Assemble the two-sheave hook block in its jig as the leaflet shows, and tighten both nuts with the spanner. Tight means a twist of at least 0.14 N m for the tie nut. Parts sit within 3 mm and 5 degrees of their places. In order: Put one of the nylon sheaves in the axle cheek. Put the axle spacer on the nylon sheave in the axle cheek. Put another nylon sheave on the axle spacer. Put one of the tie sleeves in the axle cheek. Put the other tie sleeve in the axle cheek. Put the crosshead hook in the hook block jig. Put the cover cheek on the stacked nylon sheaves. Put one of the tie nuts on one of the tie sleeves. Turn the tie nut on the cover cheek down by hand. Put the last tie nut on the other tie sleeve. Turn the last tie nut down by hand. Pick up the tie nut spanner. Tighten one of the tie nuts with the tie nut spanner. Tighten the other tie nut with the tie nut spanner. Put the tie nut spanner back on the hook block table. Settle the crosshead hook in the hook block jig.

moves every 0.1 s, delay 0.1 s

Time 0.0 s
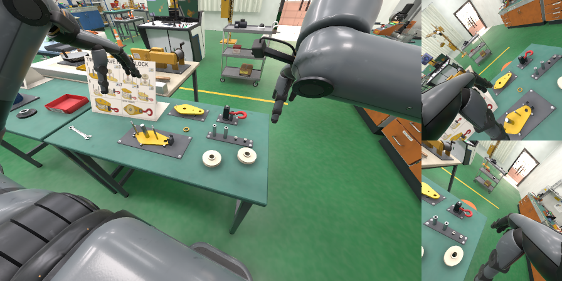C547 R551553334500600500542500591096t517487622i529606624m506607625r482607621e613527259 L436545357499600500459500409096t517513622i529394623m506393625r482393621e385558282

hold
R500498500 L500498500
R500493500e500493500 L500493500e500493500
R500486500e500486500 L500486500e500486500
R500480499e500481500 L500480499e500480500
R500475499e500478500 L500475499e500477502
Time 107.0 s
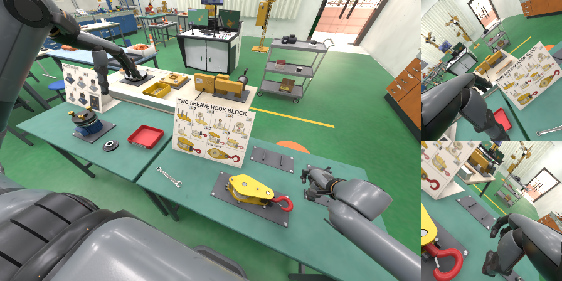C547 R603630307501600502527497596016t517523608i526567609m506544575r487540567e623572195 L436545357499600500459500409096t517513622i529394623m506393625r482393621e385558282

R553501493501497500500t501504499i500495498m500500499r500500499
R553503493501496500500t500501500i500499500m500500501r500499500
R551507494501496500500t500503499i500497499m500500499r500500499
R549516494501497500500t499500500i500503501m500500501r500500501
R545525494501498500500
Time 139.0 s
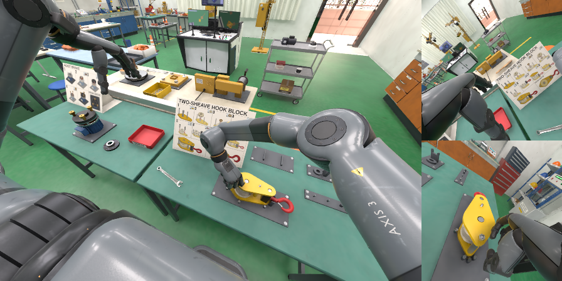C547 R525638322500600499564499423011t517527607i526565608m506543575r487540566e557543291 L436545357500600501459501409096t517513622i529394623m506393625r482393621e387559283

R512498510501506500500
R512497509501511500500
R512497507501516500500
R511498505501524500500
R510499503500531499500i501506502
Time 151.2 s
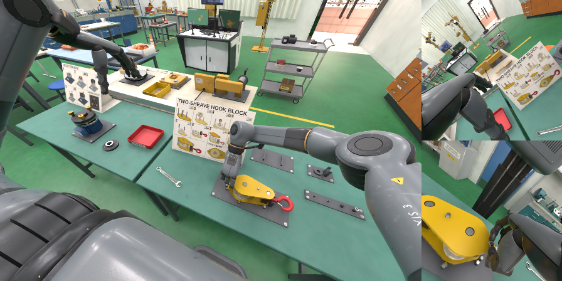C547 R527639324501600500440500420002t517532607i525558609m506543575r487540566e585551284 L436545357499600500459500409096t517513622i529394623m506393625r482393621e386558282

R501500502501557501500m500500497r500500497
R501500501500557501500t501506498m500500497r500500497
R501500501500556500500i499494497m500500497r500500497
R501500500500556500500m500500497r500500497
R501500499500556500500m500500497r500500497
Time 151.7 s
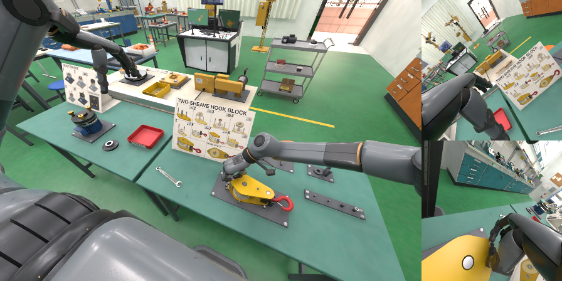C547 R527639325501600500401501512001t516533607i525556609m506543570r487540561e603543273 L436545357499600500459500409096t517513622i529394623m506393625r482393621e385558282

R501500499500554500500
R501500499501542500500m500500497r500501497
R501500499501528500500
R501501499501514500500
Rm500501498r500501499
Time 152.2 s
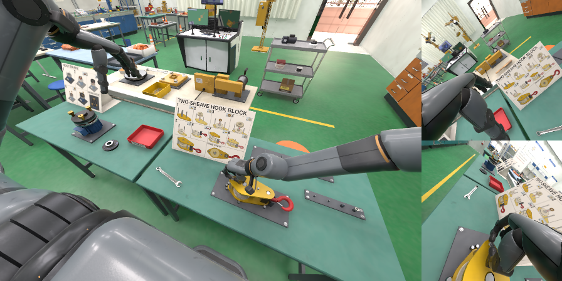C547 R529639325500600500436500577001t516533607i525556609m506544566r487541557e595526275 L436545357499600500459500409096t517513622i529394623m506393625r482393621e386558282

hold
hold
R499500499500495499500t502505499i500496498r500501500
R499500499500491500500t501502499i500499499r500500501
R499500499500484500500t500499500i500501500m500500501r500499500
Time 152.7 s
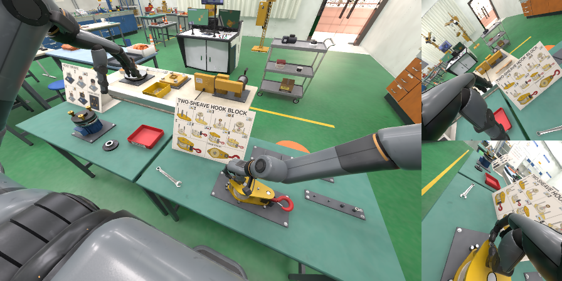C547 R528639325500600500433500575001t516533607i525556609m506545564r486542557e596527275 L436545357499600500459500409096t517513622i529394623m506393625r482393621e386558282

R498500500500475500500t500499500i500501500r500499500
R497500500500463500500t500498500i500502500
R498500501500452500500t500498500i500503500e515545495
R499500501500447501500t501495500i501507500m500499501r500500501
R499499501499446501500t501493501i501508500m500499505r500499505
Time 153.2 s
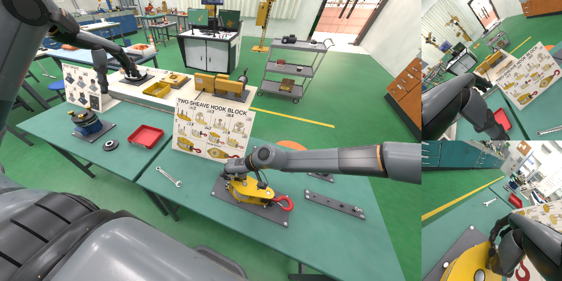C547 R528640325501600501402501520006t516529607i525559609m506545565r487542557e603546273 L436545357499600501459500409096t517513622i529394623m506393625r482393621e385558282

R498499500499445500500t501496500m500499507e468517523
R498499499500445500500t501500500m500500506r500499506
R498499499500445500500m500500505r500500505
R499499499500445500500r500500504
R500499498500445500500t500501500m500500502r500500503
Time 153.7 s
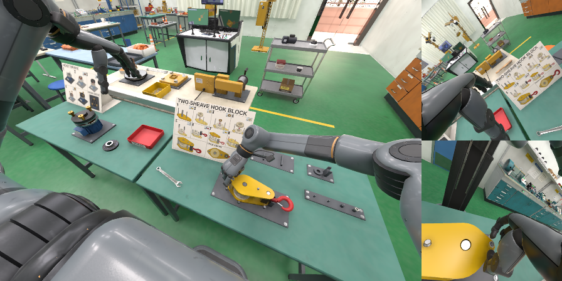C547 R527639324499600501431500428013t517526608i526566609m506543573r487540565e584553284 L436545357499600500459500409096t517513622i529394623m506393625r482393621e385558282

R501499498500447499500
R500500499500459499500
R500500500500473499500
R500500500500486499500m500500501
hold
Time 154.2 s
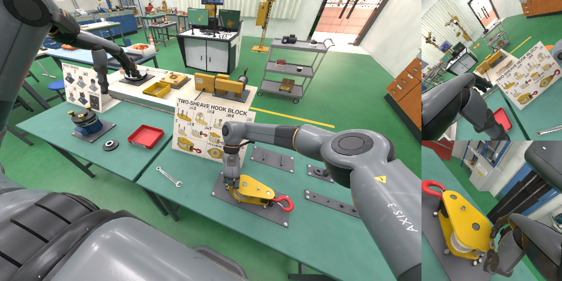C547 R528639324499600500497500400012t517526608i526566609m506543574r487540567e570553288 L436545357499600500459500409096t517513622i529394623m506393625r482393621e386558282

hold
hold
R500499500500501500500t500503500i500497500
R500499500500502500500t500505500i499495500
R500500500500502500500
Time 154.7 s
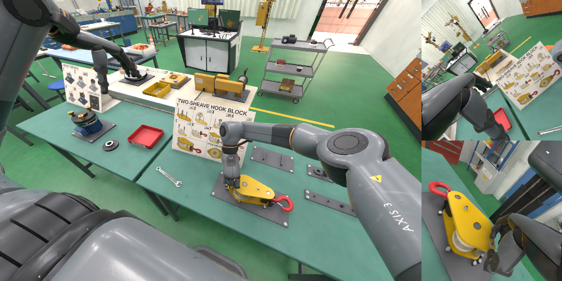C547 R527639324500600500498500400009t517529608i525564609m506543575r487540567e570553288 L436545357499600500459500409096t517513622i529394623m506393625r482393621e386558282

R500501499500503500500i499495500
R500500500500504500500i499495500
R500499500500505500500t500501500i499495500
R500500500500510500500t500502500i500497500
R499500500500518500500t500503500i500500499e511499498
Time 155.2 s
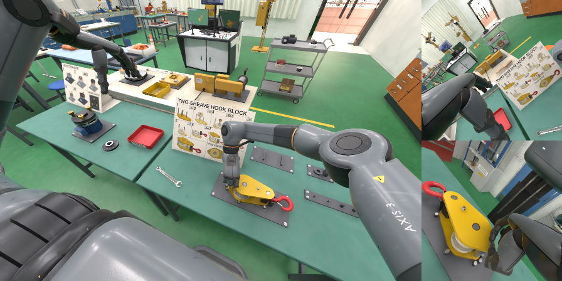C547 R527639324500600500488500401002t517532608i525558610m506543575r487540567e572553288 L436545357499600500459500409096t517513622i529394623m506393625r482393621e386558282

R499500501500534500500t500499500i500499499
R499501502500548500500t501501499i500496498m500500499r500500499
R500501502500555500500t501503498i500494498m500500497r500500497
R501500501500556500500t501506497i499493497
R501500501500556501500m500500497r500500497
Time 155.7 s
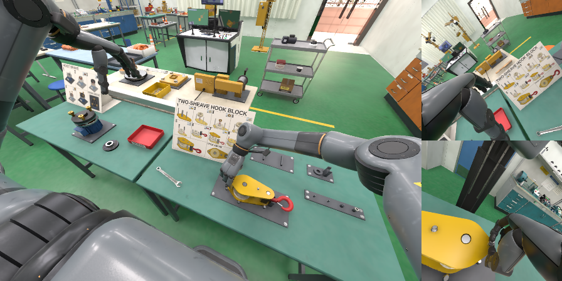C547 R527640325501600500418501443002t517532607i525557609m506543573r487540564e590552281 L436545357499600500459500409096t517513622i529394623m506393625r482393621e385558282

R501500501500556501500m500500497r500500497e540486476
R502500501500556500500m500500497r500500497
R502500500500556500500m500500497r500500497
R501501499500556500500m500500497r500500497
R501501498500554500500
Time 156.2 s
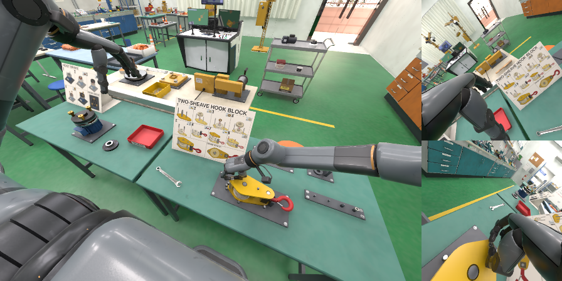C547 R528639326500600500409501542001t516532607i525556609m506544568r487540560e603539272 L436545357499600500459500409096t517513622i529394623m506393625r482393621e385558282

R502501498501542500500m500500497r500501497
R502501497501528499500
R501500497500514499500
Rm500501498r500501499
hold
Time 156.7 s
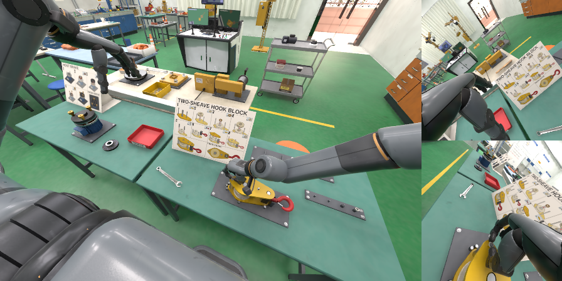C547 R529639325500600500437500578001t516532607i525556609m506544565r487541557e594525276 L436545357499600500459500409096t517513622i529394623m506393625r482393621e386558282

R500501498
Rt502505498i499496498r500501500
R499501498500495500500t501502499i500498499r500500501
R499500498500490500500t500499500i500501500m500500501r500499500
R499500498500483500500t500498500r500499500
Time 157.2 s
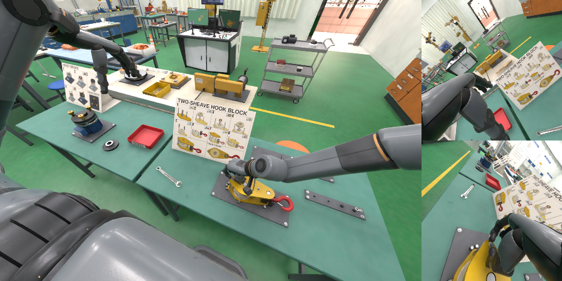C547 R528639325500600500432500573002t516532607i525557609m506545564r487542557e596527275 L436545357499600500459500409096t517513622i529394623m506393625r482393621e386558282

R498500499500476500500t500498500i500502500
R498500500500463500500t500497500i500503500
R498500501500452500500t501494500i501508500m500499501r500500502
R500500501500446500500t501493501m500499505r500499505
R499499501500445501500t501497500m500499507r500499505
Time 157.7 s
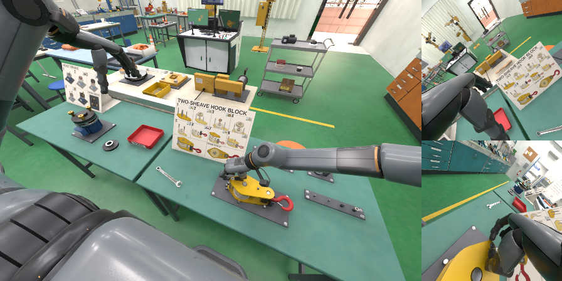C547 R527639325501600501401501510012t516525607i526564609m506544566r487541559e603546273 L436545357499600501459500409096t517513622i529394623m506393625r482393621e385558282

R498499500499445501500t501501500i500502500m500500506r500499506
R498500499499445500500m500500505r500500505
R498499499500445500500r500500504
R499499498500445500500m500500502
R500499498500445499500r500500501
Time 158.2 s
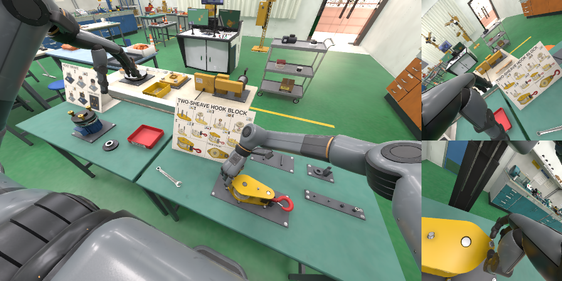C547 R527639324499600500439500421012t517526607i526566609m506543574r487540566e585554284 L436545357499600500459500409096t517513622i529394623m506393625r482393621e385558282

R501500499500447499500
R500500499500459499500e464494510
R500499499500473499500
R500499500500486499500m500500501
hold
